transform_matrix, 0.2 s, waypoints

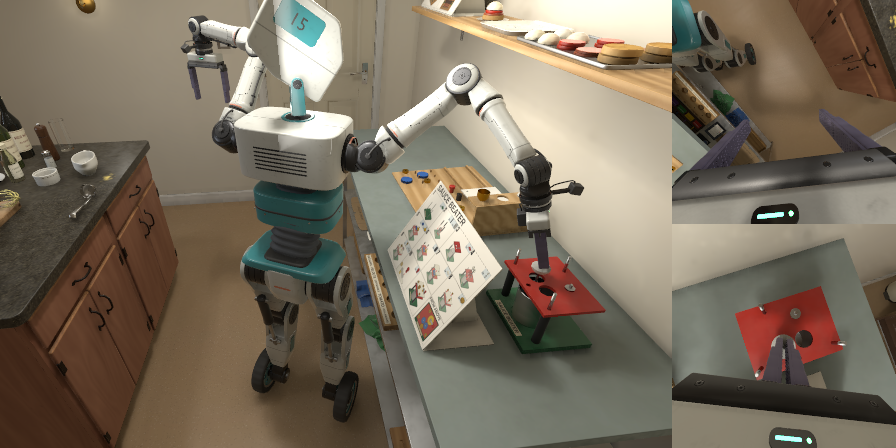R -54 -736 189, 0 -34 -94, -100 1 0, 6. L 329 501 384, 0 0 -100, 0 100 0, 128. Base. Camera -961 -508 835, 77 29 -56, 35 -94 -1
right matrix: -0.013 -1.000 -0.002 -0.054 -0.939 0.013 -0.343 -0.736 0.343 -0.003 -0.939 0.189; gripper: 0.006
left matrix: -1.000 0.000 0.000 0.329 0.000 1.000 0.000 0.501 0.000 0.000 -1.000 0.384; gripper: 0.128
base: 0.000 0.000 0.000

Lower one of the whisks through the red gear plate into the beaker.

right matrix: -0.013 -1.000 -0.003 -0.053 -0.939 0.013 -0.345 -0.735 0.345 -0.002 -0.939 0.167; gripper: 0.000
